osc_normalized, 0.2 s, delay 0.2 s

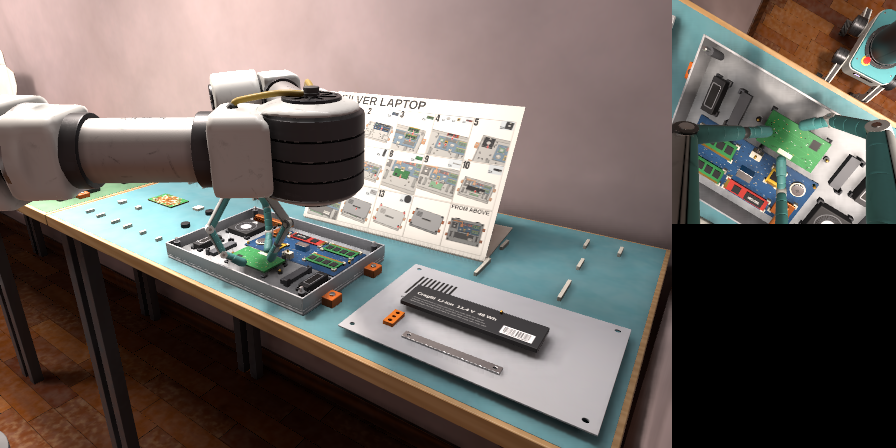R 454 -268 17, -1 -12 -99, 5 99 -12, 47, tips 0 -25 181, 30 13 183, -30 13 183. Base. Camera -113 -816 418, 76 52 -39, 56 -83 -1

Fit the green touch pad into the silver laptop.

[-0.001, -0.001, -0.014, 0.000, 0.000, 0.000, 0.63, 0.000, 0.000, 0.000, 0.000, 0.000, 0.000, 0.000, 0.000, 0.000, 0.000, 0.000, 0.000]
